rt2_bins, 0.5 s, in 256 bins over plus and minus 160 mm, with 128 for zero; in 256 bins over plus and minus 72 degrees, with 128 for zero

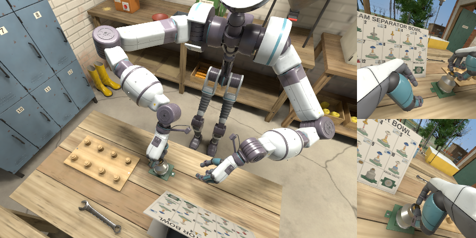R 721 -120 115, -1 1 -100, 97 -22 -1, 3, tips 24 42 133, 26 76 135, 9 56 79. L 679 80 94, -1 -70 -71, -100 1 0, 19, tips 21 -30 153, 22 -85 155, 9 -54 93. Base. Camera 1013 90 899, -56 -23 -79, -40 92 2

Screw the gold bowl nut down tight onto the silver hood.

0 126 130 128 127 127 38 255 128 128 128 128 128 128 128 128 128 128 128 128 128 128 128 214 128 128 128 128 128 128 128 128 128 128 128 128
